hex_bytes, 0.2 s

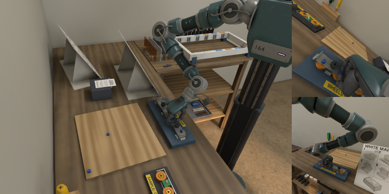R 170 716 749, 0 100 -2, -94 -1 -35, 1, tips 18 35 104, 19 59 106, 6 44 64, -10 41 57, -22 41 52. Base. Camera 754, 3 60 80, 100 -4 0

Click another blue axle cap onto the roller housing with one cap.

7FC8037FE800800800FFF8008008008008008008008008007F48097F7800800800800800800
